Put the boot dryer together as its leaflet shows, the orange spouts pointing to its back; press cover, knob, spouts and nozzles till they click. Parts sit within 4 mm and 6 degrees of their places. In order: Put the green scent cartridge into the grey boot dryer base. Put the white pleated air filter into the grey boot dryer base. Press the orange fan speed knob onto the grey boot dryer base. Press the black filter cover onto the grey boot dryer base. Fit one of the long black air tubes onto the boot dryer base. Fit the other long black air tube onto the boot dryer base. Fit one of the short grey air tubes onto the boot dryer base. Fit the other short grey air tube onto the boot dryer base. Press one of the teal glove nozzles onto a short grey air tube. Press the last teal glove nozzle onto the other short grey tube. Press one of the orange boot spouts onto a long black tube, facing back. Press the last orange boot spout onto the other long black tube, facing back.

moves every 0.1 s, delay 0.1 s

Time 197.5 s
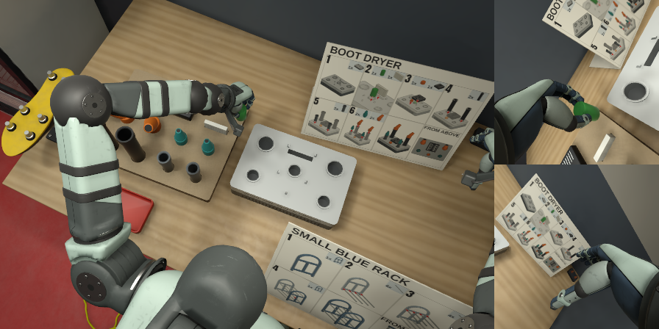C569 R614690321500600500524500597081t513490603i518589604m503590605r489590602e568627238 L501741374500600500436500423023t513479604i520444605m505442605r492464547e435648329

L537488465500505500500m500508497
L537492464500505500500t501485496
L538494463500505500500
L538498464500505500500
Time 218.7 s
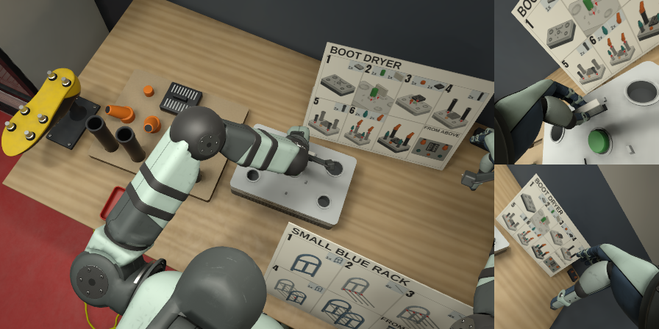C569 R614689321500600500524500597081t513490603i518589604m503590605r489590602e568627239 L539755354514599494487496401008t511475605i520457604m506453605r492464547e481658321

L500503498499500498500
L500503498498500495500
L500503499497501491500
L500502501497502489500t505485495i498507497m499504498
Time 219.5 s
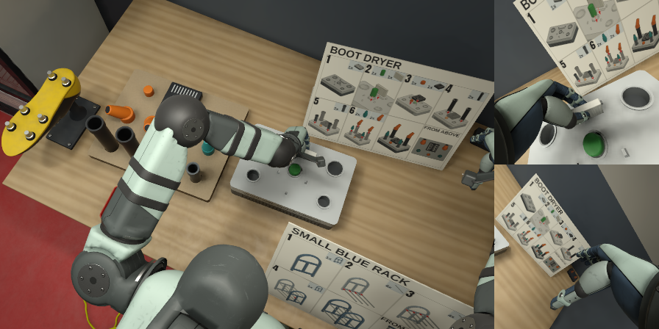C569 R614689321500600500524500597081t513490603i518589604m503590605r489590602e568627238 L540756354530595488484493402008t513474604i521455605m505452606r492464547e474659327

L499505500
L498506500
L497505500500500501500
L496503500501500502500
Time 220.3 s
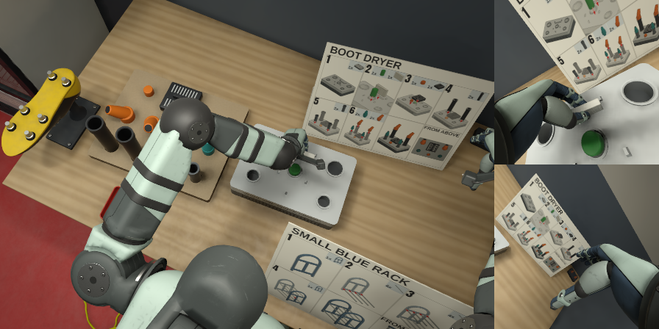C569 R614689321500600500524500597081t513490603i518589604m503590605r489590602e568627238 L540760354525596490484494401008t513474604i521455605m505451606r492464547e477661326

L502502498502500505500
hold
hold
L500500498500500500500
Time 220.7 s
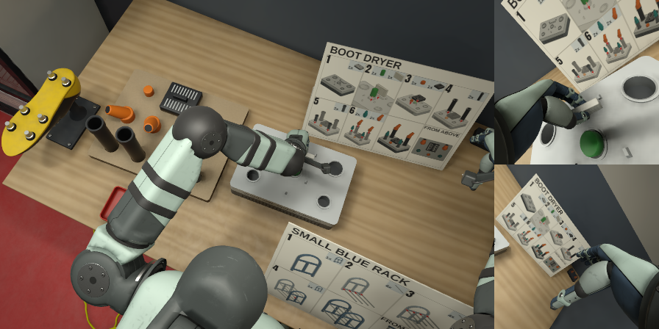C569 R614689321500600500524500597081t513490603i518589604m503590605r489590602e568627238 L540761354517598494485496401008t512473604i521455605m505451606r492464547e481662323

hold
Lt505487496i497509496m500506497
L501501498
L501506498e501509504
L501510498
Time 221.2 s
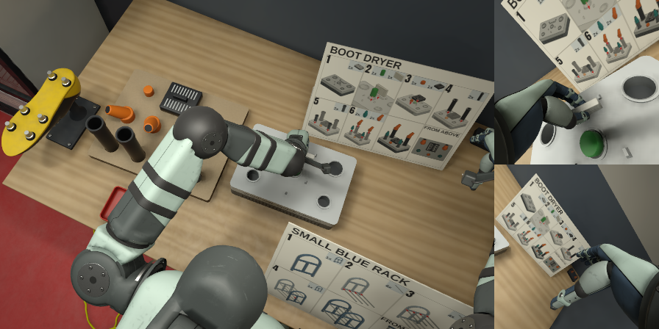C569 R614689321500600500524500597081t513490603i518589604m503590605r489590602e568627238 L540761354517598494485497401008t512473604i520455605m506451606r492464547e482662323

L501509498
Lt506487496m499503499
hold
hold
L500508497t505490497i499506497m500502500
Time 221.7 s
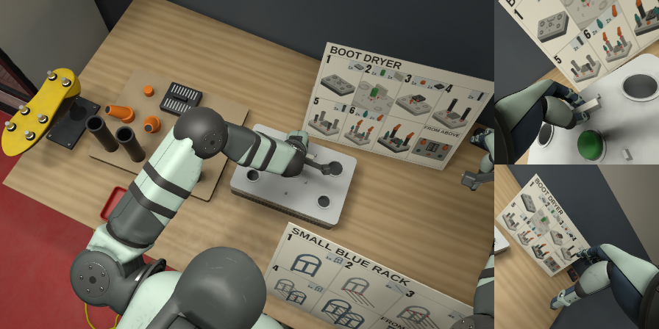C569 R614689321500600500524500597081t513490603i518589604m503590605r489590602e568627238 L540762354517598495485497401008t512474604i520456605m506452605r492464547e482664324

L500510497t502496499i500502499m500501500
L500512497t500499500i500499500m500499500
Lt501500500m500498501
L500505496t500501500i500498500
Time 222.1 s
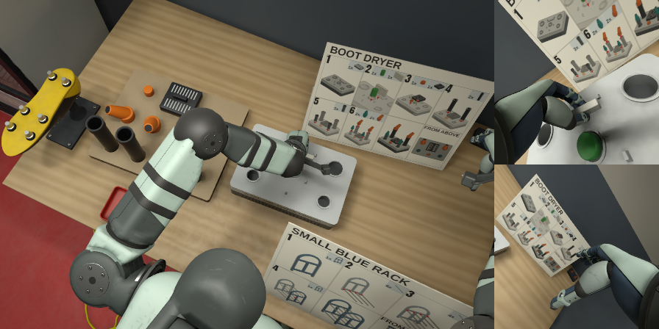C569 R614689320500600500524500597081t513490603i518589604m503590605r489590602e568627239 L540763354518598495485498401009t512475604i520455604m506452603r492464547e482665324

L500495496m500498501
L500478497t501503500i500497500m500496501
L499460498t501506500i501490500m500491501r500501502
L496449499t501509500i500486501m500488501r500502505
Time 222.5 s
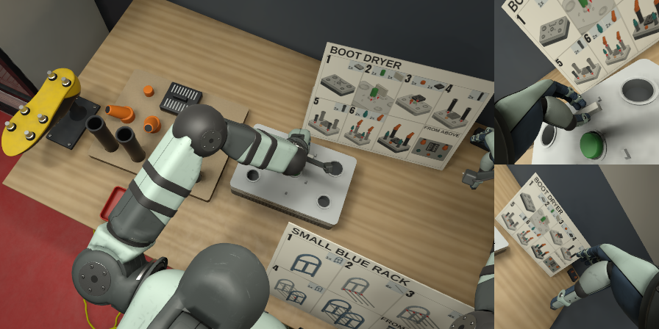C569 R615690322500600499524501597081t513490603i518589604m503590605r489590602e568627239 L541757354517598493485496401014t512477604i520453604m506449604r492464547e481662323

L495446500t500510500i500485501m500488501r500502506
L494446503t500511500i499486500m500489500r500501505
L493447505t500511500i500488500m500489500r500500504
L492447508500501500500t500512500i500488500m500489500
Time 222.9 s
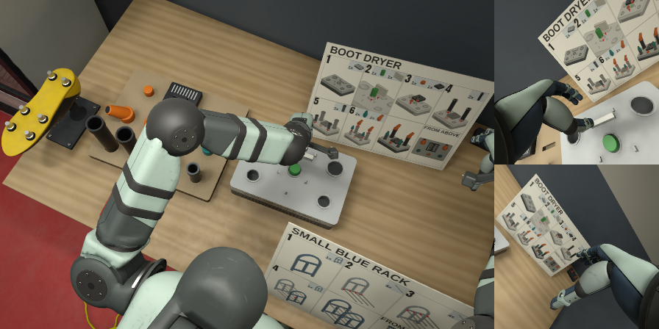C569 R614689321500600500524500597081t513490603i518589604m503590605r489590602e568626238 L539735355517598494485497401041t512488604i520435605m506435605r492466553e473648319

L489448509501501500500t500512500i500488500m500488500
L485449511t500511500i500489500m499489500
L482450514501501501500t500507500
L479454519502501501500t500502500
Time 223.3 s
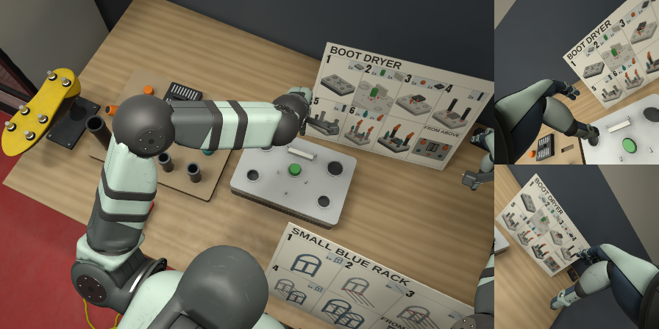C569 R614689321500600500524500597081t513490603i518589604m503590605r489590602e568626238 L534713359517598495484498401069t512502604i520421605m505421605r492466555e464637314

L476459523502501501500
L471465527502501501500
L467469530502502501500
L464476532502502501500
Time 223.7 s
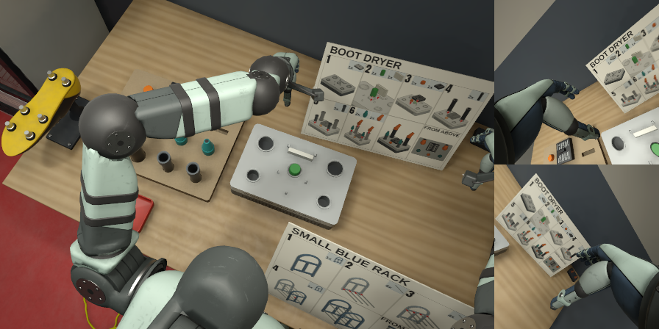C569 R614690321500600500524500597081t513490603i518589604m503590605r489590602e568627238 L524696370515599497482500402072t512503605i520419605m505419605r492466555e455632311

L462483533502502501500
L460489534502502502500e479506511
L459494534502502502500
L457501533502502502500
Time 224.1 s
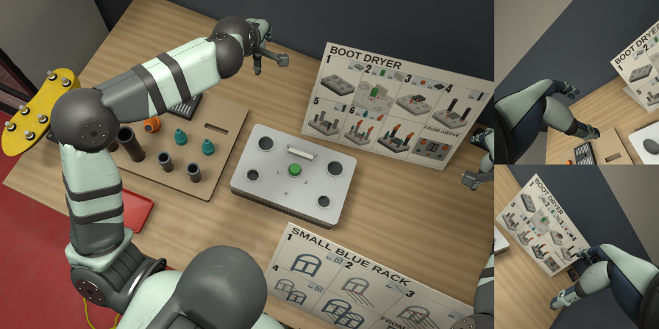C569 R614689321500600500524500597081t513490603i518589604m503590605r489590602e568627238 L508689385513599499479502402072t512503605i520419605m505419605r492466555e445632314

L457505532502502501500
L457509530502502501500
L457513528501502502500
L456517525501502502500
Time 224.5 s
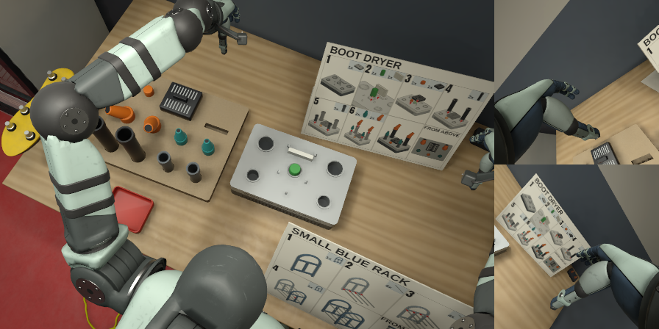C569 R614689321500600500524500597081t513490603i518589604m503590605r489590602e568626238 L490692399511599501475504403072t512503605i520419605m505419605r492466555e435636318

L457521523501501502500
L458525520501501502500
L459528517501502502500
L460531513501502502500
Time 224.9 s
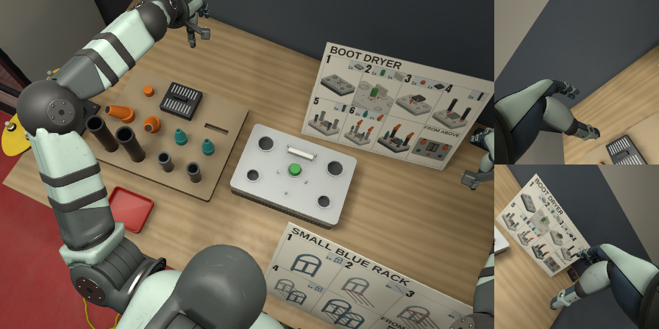C569 R614689321500600500524500597081t513490603i518589604m503590605r489590602e568626238 L472702409508600502473504404072t512503605i520419605m505419605r492466555e427642323

L461534511
L463537508500501502500
L464539505500501502500
L467541502500501502500
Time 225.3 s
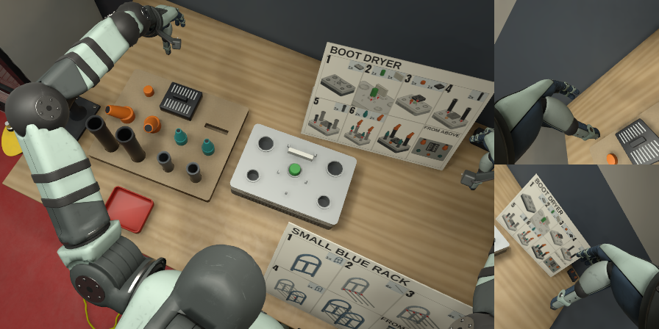C569 R614689321500600500524500597081t513490603i518589604m503590605r489590602e568626238 L456717414505600502470503405072t512503605i520419605m505419605r492466555e418649326

L469542499500501502500
L470543497e483524506
L472544495500501501500e483526506
L474546493499501501500
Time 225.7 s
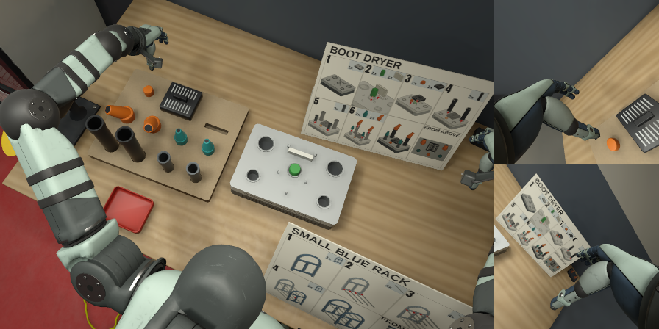C569 R614689321500600500524500597081t513490603i518589604m503590605r489590602e568627238 L442736414503600502469502405072t512503605i520419605m505419605r492466555e411658328

L475546492499500502500
L477545491
L482540491500500501500
L487531492
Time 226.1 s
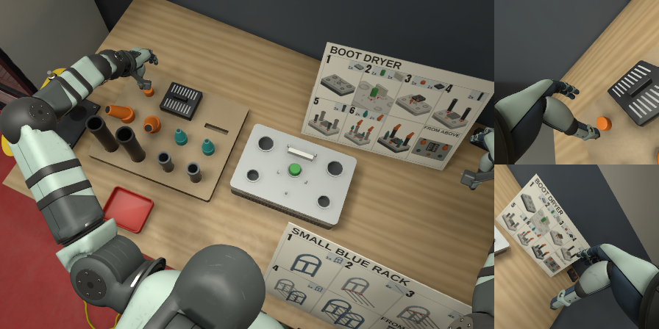C569 R614689321500600500524500597081t513490603i518589604m503590605r489590602e568627238 L432755411501600500469501405072t512503605i520419605m505419605r492466555e405667330

L492521494
L497509496
hold
hold
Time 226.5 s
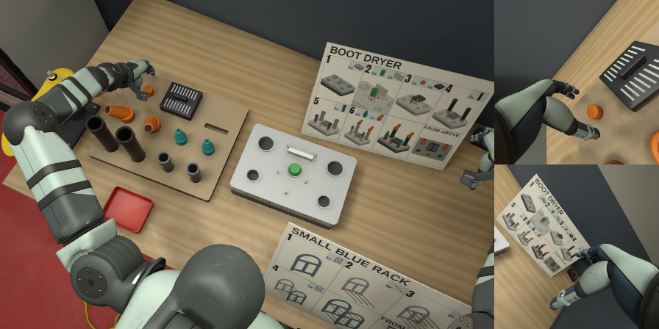C569 R614689321500600500524500597081t513490603i518589604m503590605r489590602e568627238 L429763409501600500468501405072t512503605i520419605m505419605r492466555e404672331

L500499499
L500500499t500499500i500502500m500501500
L501504498t500495500i500505500m500505500
L501509498t500492500i500508500m500508500
L501514498t500489500i500510500m500511500
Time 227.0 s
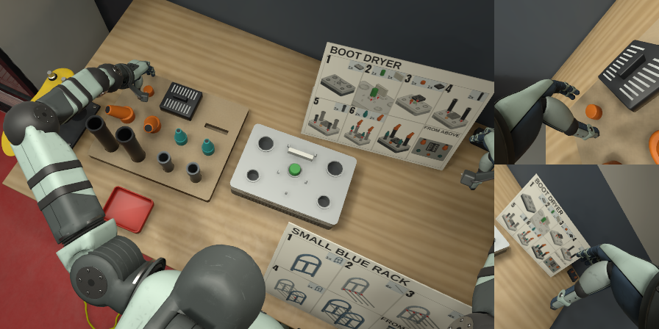C569 R614689321500600500524500597081t513490603i518589604m503590605r489590602e568627238 L429765409501600500469500405066t512500605i520422605m505421605r492466555e404673331

L501516499t500498500i500501500m501500500
L501515498t501495500i500503500m500502500
L501512498t501500500m500502500
L500506499t500496500i500505500m500505500
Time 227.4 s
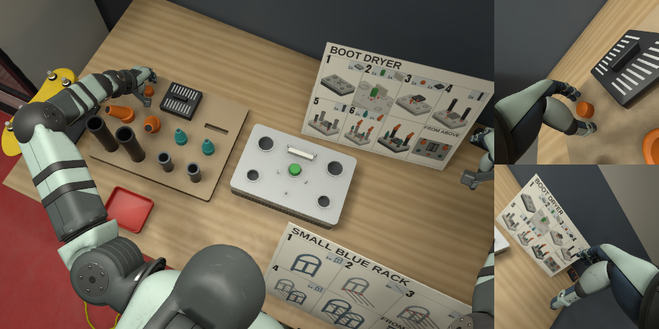C569 R614689321500600500524500597081t513490603i518589604m503590605r489590602e568627238 L430772409501600500468500405054t513493605i520428605m505426605r492466555e405677333

L500501499t500496500i500504500m500505500
Lt500495500i500502500m500502500
Lt500500499i500501500m500501500
Lt500499500i500501500m500501500
hold
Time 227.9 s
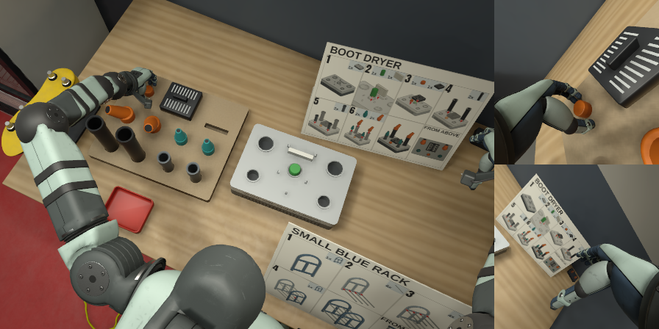C569 R614689321500600500524500597081t513490603i518589604m503590605r489590602e568627238 L430773409501600500468501405045t513489604i520432605m505431606r492466555e406678333

L501499498
hold
L501498499
L501498499
hold
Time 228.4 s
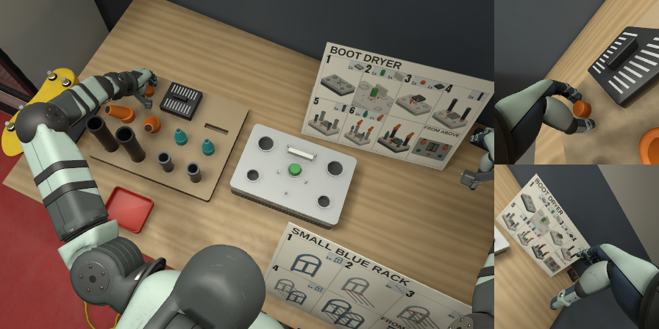C569 R614689321500600500524500597081t513490603i518589604m503590605r489590602e568627238 L430773409501600500469501405044t513489605i520432605m505432606r492466555e406678333

hold
Lt500497500i500504500m500504500
Lt500493500i500507500m500507500
Lt500490500i500510500m500510500
Lt500489500i500508500m500511500
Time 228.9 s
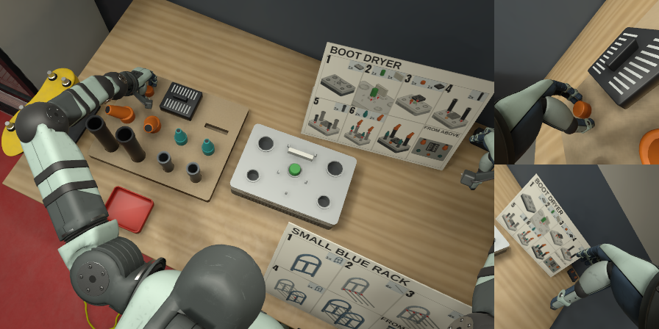C569 R614689321500600500524500597081t513490603i518589604m503590605r489590602e568627238 L430773409501600500469501405039t513487605i520436605m505435606r492466555e406678333

Lt500490498i499505499m500505498
Lt502477492i499511496m500511495r500500498
Lt504465483i498517493m499518491
Lt504465483i498518494m499520492r500500498
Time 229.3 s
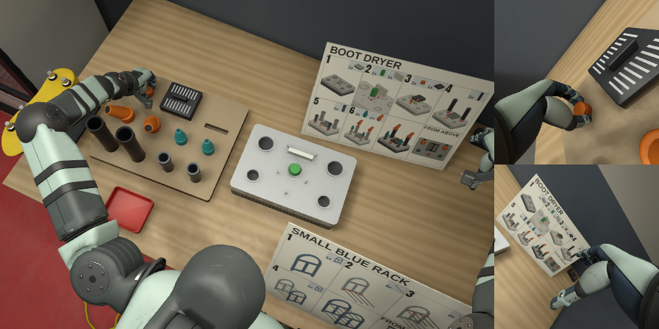C569 R614689321500600500524500597081t513490603i518589604m503590605r489590602e568627238 L430773409501600500468501405023t513478604i520443605m505441605r492466555e406678333

Lt502472488i498515496m500518493r500500498
Lt501477491i498513497m501516494r500500498
Lt501479492i498512497m501515495r500500498
Lt501481493i498509497m499513495r500500498
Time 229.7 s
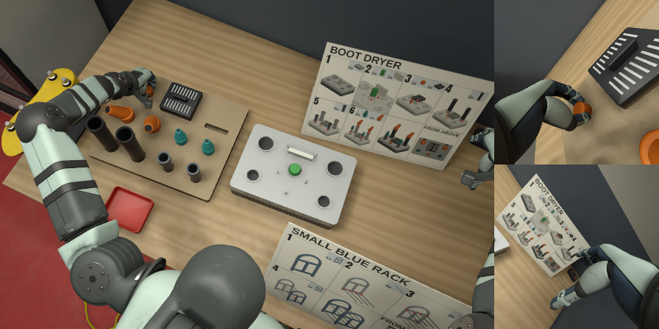C569 R614689321500600500524500597081t513490603i518589604m503590605r489590602e568627238 L430773409501600500468501405021t514477604i520445605m505442605r492466552e406678333

Lt500483495i499507498m499511496r500500498
L500494499t500487496i499506498m499509497r500500498
L500485498i499505498r500500498
L504473495500502500500t500487496m500508497r500499498
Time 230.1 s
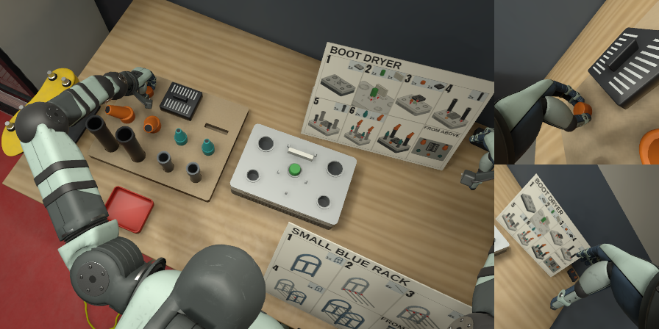C569 R614689321500600500524500597081t513490603i518589604m503590605r489590602e568627238 L430772409501600500469500405022t513478604i520445605m505442605r492466550e406677333

L511462490500504501500e492478489
L519458483500506501500t501483495i499507498m500510496e492475487
L527462476500508500500t501479493i499509497m500512495r500499499
L534469472500510500500t502474490i499511496m500515494
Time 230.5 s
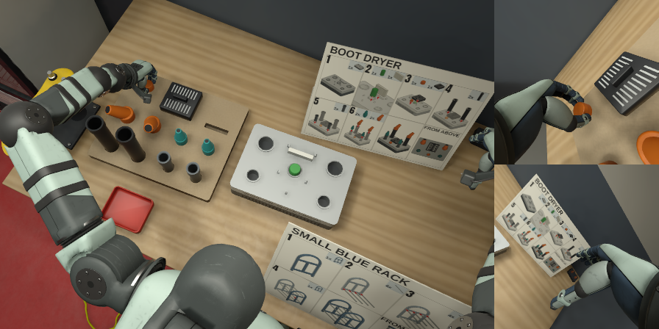C569 R614689321500600500524500597081t513490603i518589604m503590605r489590602e568627238 L434758405500600500464500407022t513478604i519445605m505442605r492465548e402669328

L538476469500511500500t502471488i499513496m500516493
L539482467499512500500t502473490i499511497m500515494
L540487466499512500500t502472489i498512497m500516494
L541490465500512500500t502474490i498510497m500515494
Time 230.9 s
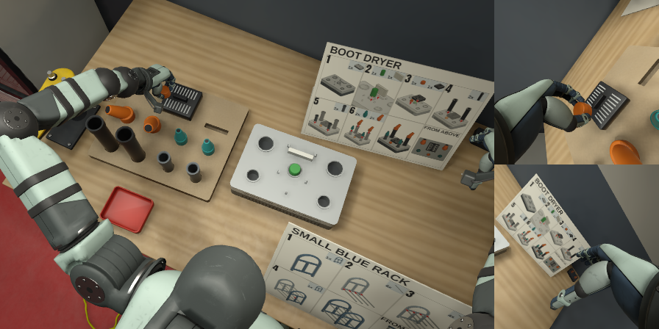C569 R614689321500600500524500597081t513490603i518589604m503590605r489590602e568627238 L449748392500600500450500414021t513477604i520446604m505442605r492464547e401660324

L541492465500513500500t501481494i498507498m500512496
L541494465500513500500e512492503
L542496465500512500500t502480493m499513495e514493505
L542498465500512500500t501487496i499505498m499509496
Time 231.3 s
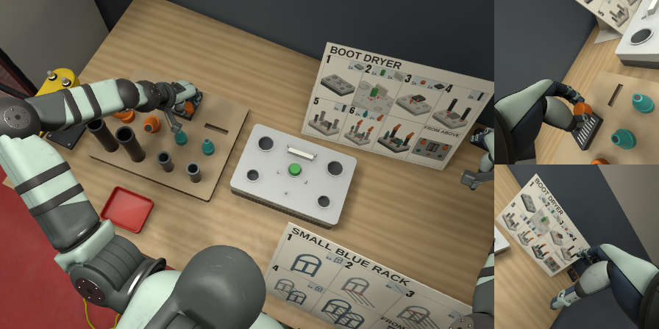C569 R614689321500600500524500597081t513490603i518589604m503590605r489590602e568627238 L467745378500600500435500424021t512478604i520446605m506442605r492464547e405654323

L541500465500513500500i499504499m499509497
L541501464500513500500i499505499
L541501464500513499500t501486496m500509497
L541502465500512499500t501484495i499507498m500510496
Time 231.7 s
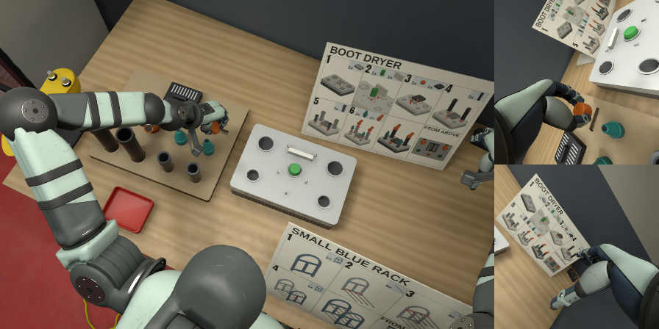C569 R614689321500600500524500597081t513490603i518589604m503590605r489590602e568626238 L484745363500600500422500438022t513478604i519445605m504442605r492464547e414651326

L541503465500512500500t502483495
L541505466500512500500m500511496
L541506465500513500500t502482495
L541506465500513500500i499507498e538504507
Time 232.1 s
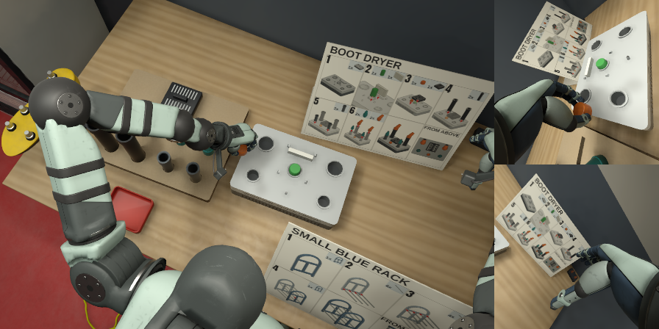C569 R614689321500600500524500597081t513490603i518589604m503590605r489590602e568626238 L502746348500600500412500453022t513478604i519445605m504442605r492464547e429649329

L541507465500512500500e539506505
L539509467500512499500e540507503
L536510469500511499500e540508501
L530509474500509500500t500483495e533509501
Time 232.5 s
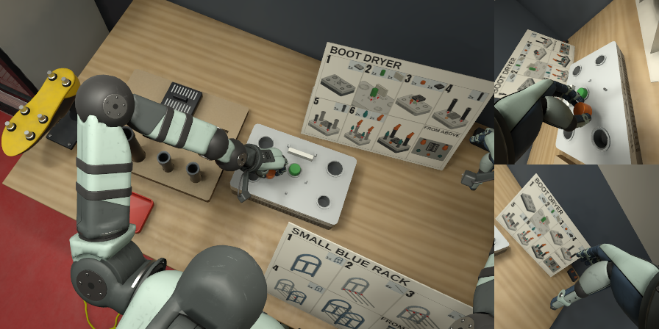C569 R614690321500600500524500597081t513490603i518589604m503590605r489590602e568627238 L519750334500600500405500470021t513478604i519445605m504442605r492464547e446650330

L521509481500507500500e524509501
L511506490
L503503496500501499500
hold
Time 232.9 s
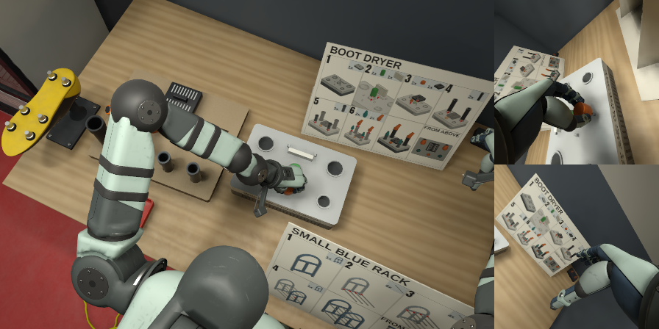C569 R614690321500600500524500597081t513490603i518589604m503590605r489590602e568627238 L529754325500600500402500480022t513478604i519445605m504442605r492464547e457653330

hold
hold
hold
hold
hold
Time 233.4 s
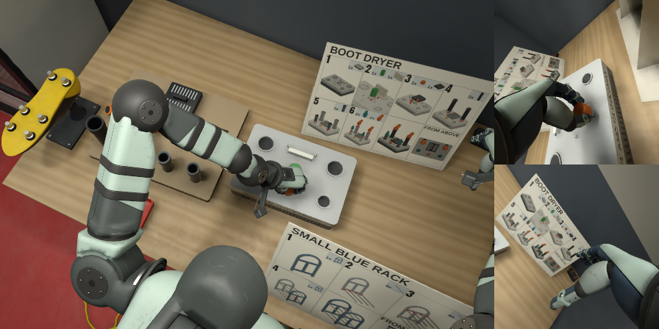C569 R614689321500600500524500597081t513490603i518589604m503590605r489590602e568627238 L529754325500600500402500480022t512478604i519445605m504442605r492464547e457653330

L498499500
hold
L498500500
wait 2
L499501500499500500500
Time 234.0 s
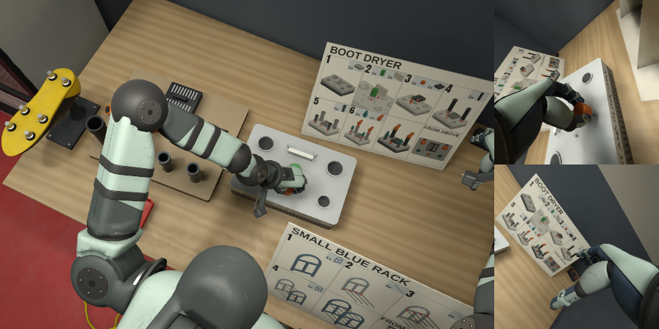C569 R614689321500600500524500597081t513490603i518589604m503590605r489590602e568627238 L529754325500600500402500480022t512478604i519445605m504442605r492464547e457653331

L498504500498500501500
L497505500
L497505499498500501500
L498505499
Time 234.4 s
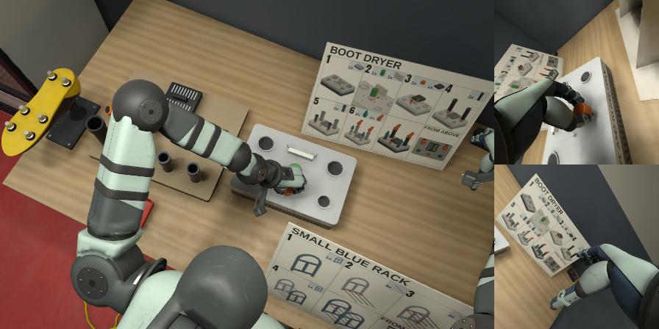C569 R614689321500600500524500597081t513490603i518589604m503590605r489590602e568627238 L529756326499600498402499480022t512478604i519445605m504442605r492464547e457655331

L498504499
L499505499
L499507499
L499509500t501484495i499506498m501510496
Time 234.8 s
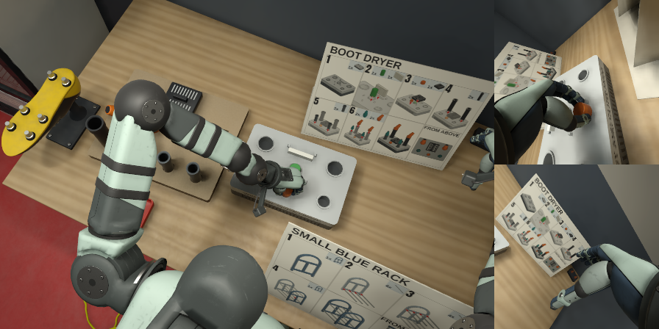C569 R614689321500600500524500597081t513490603i518589604m503590605r489590602e568627238 L528758325499600497402498480022t512478604i519445605m504442605r492464547e458656332

L499509500
L499506500
Lt501481494i499507498
Lt502475491i499509497m499512495
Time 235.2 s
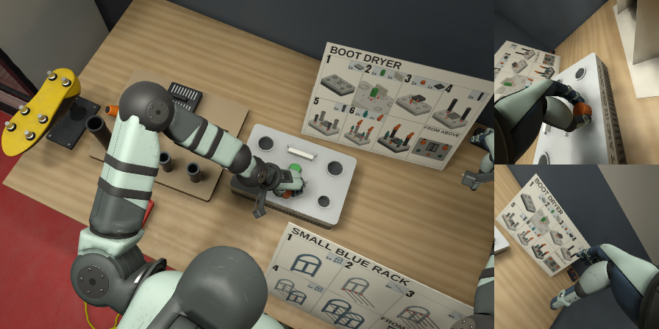C569 R614689321500600500524500597081t513490603i518589604m503590605r489590602e568627238 L529761325499600497402499480022t513479604i519446605m506443605r492464547e459658333

Lt503472489i499511496m499514494
Lt504466485i498514495m499517493
L498506500t504463482i498515494m499519492
L497509500
L497511500i498515494
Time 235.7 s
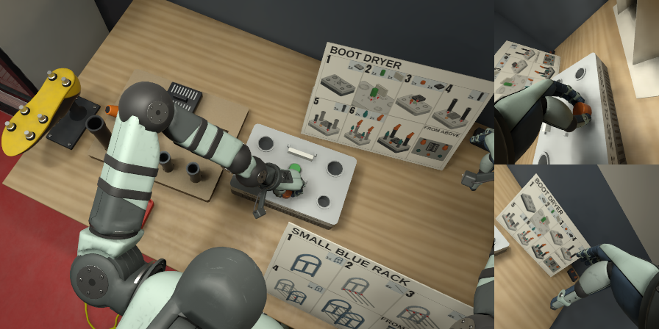C569 R614689321500600500524500597081t513490603i518589604m503590605r489590602e568627239 L529761325499600497402499480020t513478604i520447604m505443604r492464547e459659333

L497511501
L497509501
L497508501500500501500
hold
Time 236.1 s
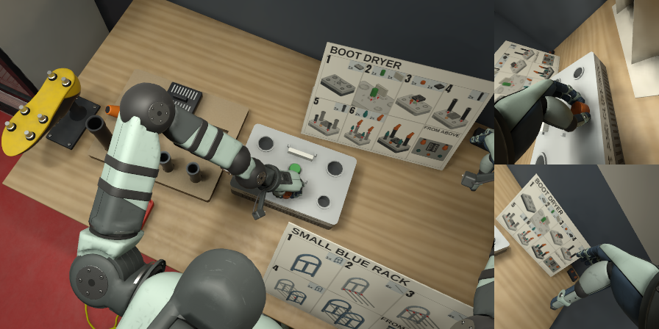C569 R614689321500600500524500597081t513490603i518589604m503590605r489590602e568627239 L528762325500600497402499480018t514476603i520448604m503444604r492464547e459660333

hold
hold
L497505501
L498501501
L499498501
